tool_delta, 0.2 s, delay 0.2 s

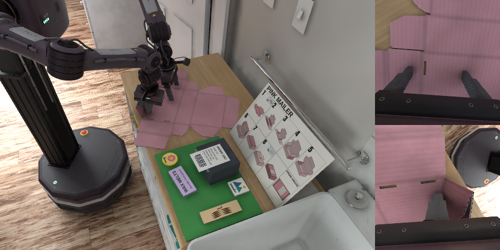R -159 866 871, -11 99 13, -98 -14 17, 0. L -61 869 1000, 18 98 -3, -19 0 -98, 96. Base. Camera 885, 0 74 67, 100 0 0

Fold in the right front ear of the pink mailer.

R495505503500502500500 L495499515500499502501 B500500500
